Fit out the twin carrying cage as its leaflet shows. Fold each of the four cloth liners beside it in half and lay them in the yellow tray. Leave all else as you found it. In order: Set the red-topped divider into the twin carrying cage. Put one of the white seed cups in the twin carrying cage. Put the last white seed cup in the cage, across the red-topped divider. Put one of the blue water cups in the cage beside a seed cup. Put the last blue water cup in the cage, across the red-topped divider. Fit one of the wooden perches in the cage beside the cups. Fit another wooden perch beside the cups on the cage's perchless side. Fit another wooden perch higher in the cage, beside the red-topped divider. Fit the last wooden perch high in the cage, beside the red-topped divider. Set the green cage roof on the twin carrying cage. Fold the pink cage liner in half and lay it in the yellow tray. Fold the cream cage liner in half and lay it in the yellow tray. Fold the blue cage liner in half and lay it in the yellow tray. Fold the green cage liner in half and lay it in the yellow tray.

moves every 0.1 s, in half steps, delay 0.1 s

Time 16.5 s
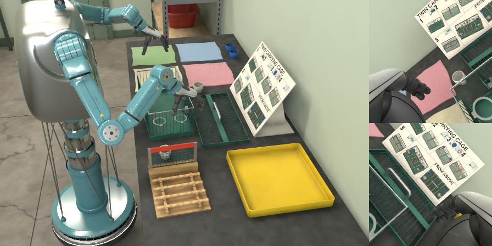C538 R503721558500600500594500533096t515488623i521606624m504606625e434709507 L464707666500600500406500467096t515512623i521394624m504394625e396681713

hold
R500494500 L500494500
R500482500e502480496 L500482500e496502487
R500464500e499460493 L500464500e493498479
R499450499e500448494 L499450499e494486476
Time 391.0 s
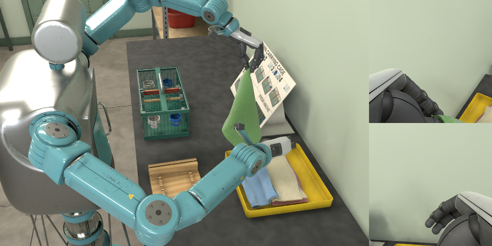C538 R566685462505559581599486504050t515514624i521579625m504580625e484666376 L555650517513599489403515519000t514463625i522450625m504450626e462605563

R501506504507500499500 L489498497499524501500
R501506504507500499500 L489498500500524500500
R501504504506500500500 L487500498500524500500
R500504503506500500500 L489500497501524501500
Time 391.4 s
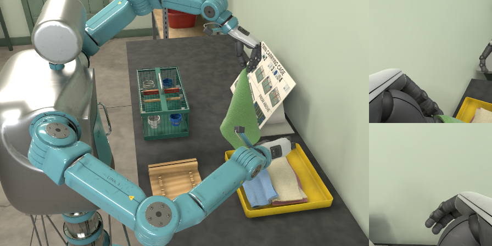C538 R566686463505554584599486503050t515514624i521579625m504580625e483668376 L552650516510599486408515537000t514463625i522450625m504450626e462610568

R500506503506498500500 L489500497501524501500
R500506503506498500500 L489498497500524500500
R500504506506500500500 L489498500500524500500
R500504506506500500500 L489500500500524500500
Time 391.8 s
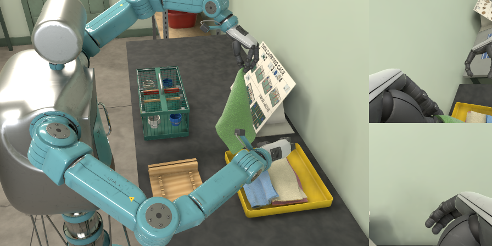C538 R566687464505551586599486503050t515514624i521579625m504580625e483670377 L549649515507599485416514553000t514463625i522451625m504450625e463614570

R500504503 L489500497499522501500
R501504501503500500500 L489500497499522501500
R501502501503500500500 L490498498500520500500
L493498498500516500500
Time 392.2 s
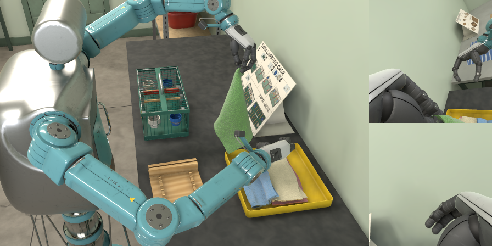C538 R566687465504549587599486503050t515514624i521579625m504580625e483671378 L547649515505599484425514564000t514463625i522451625m504450625e464617571

L496498498500510500500
hold
hold
hold
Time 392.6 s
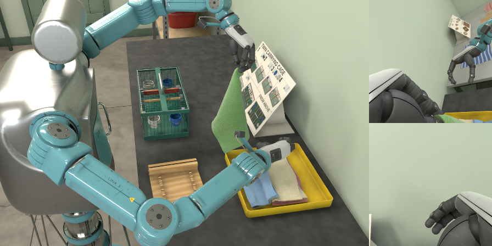C538 R566687465504548587599486503050t515514624i521579625m504580625e483671378 L546649515504599484428514568000t514463625i522451625m504450625e465618571

hold
hold
hold
hold
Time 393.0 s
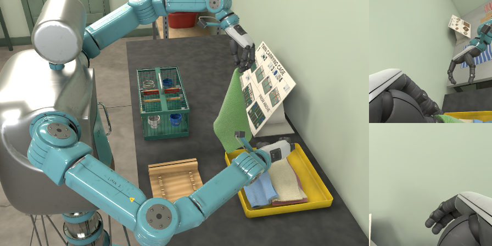C538 R566687465504548587599486503050t515514624i521579625m504580625e483671378 L546649515504599484428514568000t514463625i522451625m504450625e465618571

hold
hold
hold
hold
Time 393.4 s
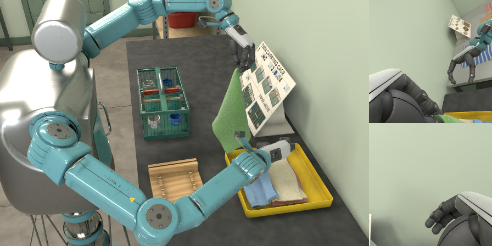C538 R566687465504548587599486503050t515514624i521579625m504580625e483671378 L546649515504599484428514568000t514463625i522451625m504450625e465618571

hold
hold
hold
hold
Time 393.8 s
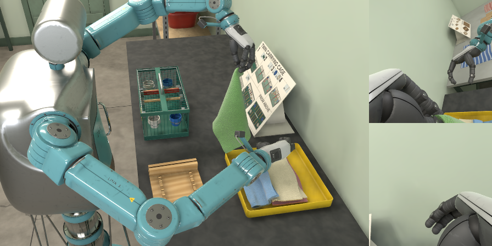C538 R566687465504548587599486503050t515514624i521579625m504580625e483671378 L546649515504599484428514568000t514463625i522451625m504450625e465618571

hold
hold
hold
hold
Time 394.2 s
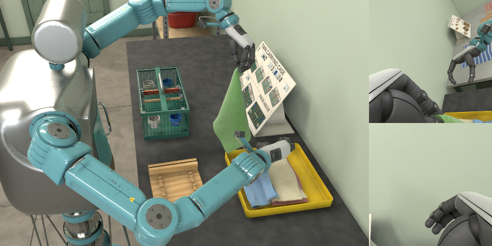C538 R566687465504548587599486503050t515514624i521579625m504580625e483671378 L546649515504599484428514568000t514463625i522451625m504450625e465618571

hold
hold
hold
hold
hold
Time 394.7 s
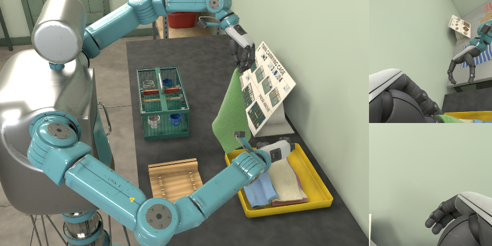C538 R566687465504548587599486503050t515514624i521579625m504580625e483671378 L546649515504599484428514568000t514463625i522451625m504450625e465618571

hold
hold
hold
hold
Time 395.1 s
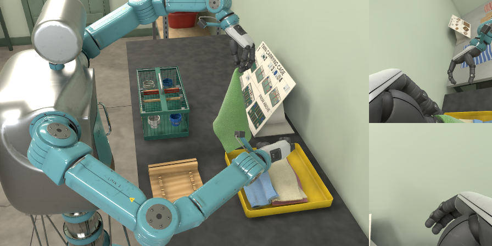C538 R566687465504548587599486503050t515514624i521579625m504580625e483671378 L546649515504599484428514568000t514463625i522451625m504450625e465618571

hold
hold
hold
hold
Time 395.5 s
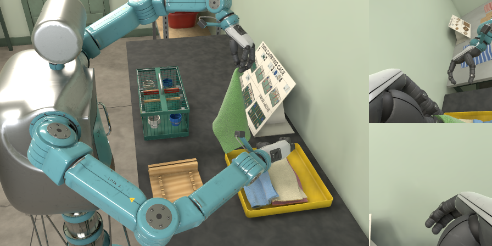C538 R566687465504548587599486503050t515514624i521579625m504580625e483671378 L546649515504599484428514568000t514463625i522451625m504450625e465618571

hold
hold
hold
hold
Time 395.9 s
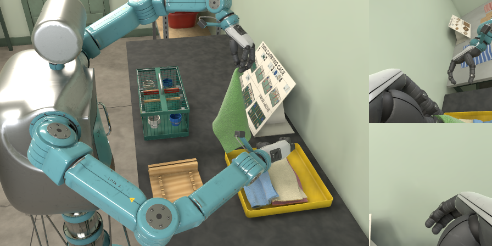C538 R566687465504548587599486503050t515514624i521579625m504580625e483671378 L546649515504599484428514568000t514463625i522451625m504450625e465618571

hold
R497500503500498500500 L497500500500506500500
R496500507500496500500 L493502498500512500500e500496497
R493502513501494501500 L490502498500516500500
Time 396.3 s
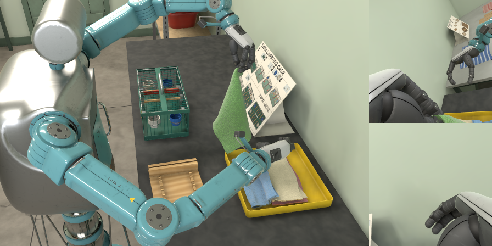C538 R566687465504549587599486504050t515514624i521579625m504580625e483671378 L546649515504599484430514570000t514463625i522451625m504450625e465619571

R491500517501494501500 L489500497500520500500
R488500519501492501500 L487502495501524501500
R488500522501490504500 L487502495501524501500
R488502522501490504500 L487502495500524500500
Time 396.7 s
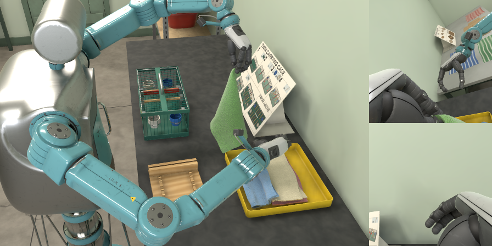C538 R563687469497548588599488510050t515514624i521579625m504580625e484672380 L543650514501599484443514581000t514463625i522451625m504450625e467620569

R488500522501490504500 L487502495500524500500
R485502522500490503500 L486502497500524500500
R487502521500490503500 L486502497500524500500
R488500522501490504500 L487502495500524500500
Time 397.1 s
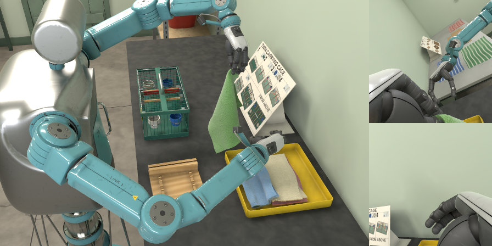C538 R560688474490547588598490517050t515514624i521579625m504580625e485673383 L540650513498599484458514590000t514463625i522451625m504450625e469623567

R488500522503490503500 L487502495500524500500
R488500522501490501500 L487502495500522500500
R488502522500490503500 L486502497500522500500
R488500522500490503500 L485502495500524500500
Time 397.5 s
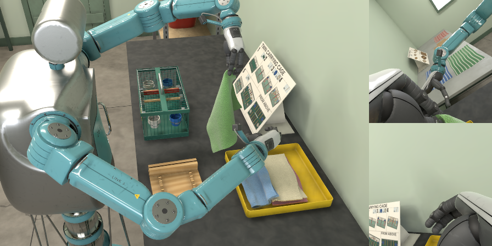C538 R558688479482546587597492524050t515514624i521579625m504580625e486674386 L537650512496599484473514595000t515463625i522451625m504450625e471624564

R490500521501492504500 L487502495501524501500
R488500522501492504500 L487502495501524501500
R487500521501490504500 L487502495500524500500
R488500522500490503500 L486502497500524500500
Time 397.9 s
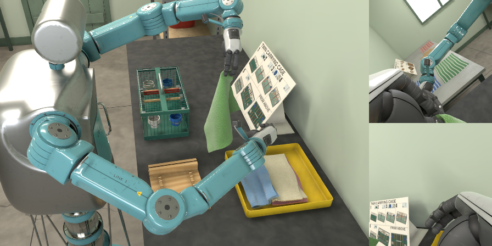C538 R555688482476545586595494529050t515514624i521579625m504580625e486675389 L535651511493599485488514598000t515463625i522451625m504450625e473625560

R488502522500490503500 L486502497500524500500
R488500522501490501500 L486502494500524500500
R488500522503490503500 L486502494500524500500
R488500522501490504500e507496516 L487502495500524500500
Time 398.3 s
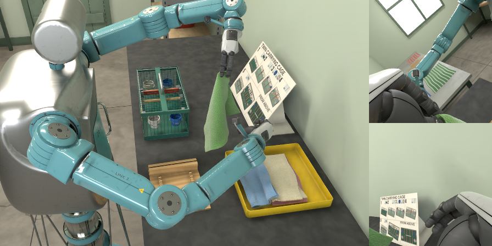C538 R552688487469544584593496536050t515514624i521579625m504580625e488676393 L532651510491599486505515599000t515463625i522451625m504450625e475626555

R487502524500490503500e507494516 L487502495501524499500
R488502522500492503500 L487502495503522500500
R488500522501492504500 L486500497501522501500
R488500522501490504500 L485502495500524500500
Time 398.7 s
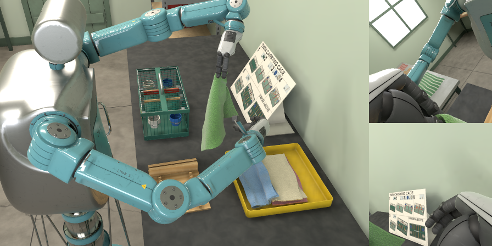C538 R549688492462542582590498543050t515514624i521579625m504580625e489675398 L529652510488599489524514596000t515463625i522451625m504450625e477626547

R488500519501490501500 L486502494500524500500
R491500517501492501500 L490502496500518500500
R494500511 L492500497500512500500
R494500508499496501500 L492504497501512501500
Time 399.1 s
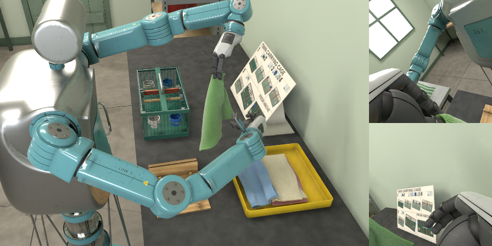C538 R547688495457541580588499548050t515514624i521579625m504580625e490675401 L527652509487599490535514592000t515463625i522451625m504450625e478626541

R494500508499496501500 L490504498501512501500
R497500506 L493500498501510499500e502496484
R498502507501498501500 L493496501500510497500e500492500
R497500508e501500507 L493496501500510500500e497486500
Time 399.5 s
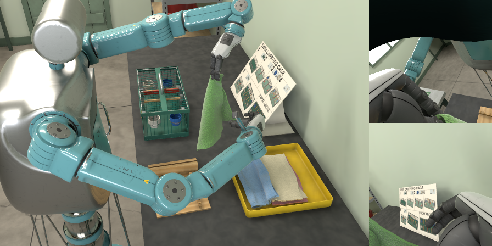C538 R546688497455541579587500550050t515514624i521579625m504580625e490675402 L525652509486599491543514589000t515463625i522451625m504450625e478626536

R497500506500498500500e503502503 L494500500500506500500e497492503
Le496496501
hold
hold
